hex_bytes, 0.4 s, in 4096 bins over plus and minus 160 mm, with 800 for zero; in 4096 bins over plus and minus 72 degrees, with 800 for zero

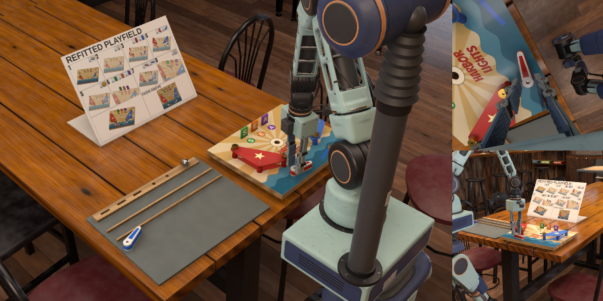R 201 1083 1341, 0 100 0, 52 0 -85, 29. Base. Camera 1154, 0 61 79, 100 0 0

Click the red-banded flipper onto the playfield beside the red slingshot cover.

7FB8087B0800800800CA6800800800
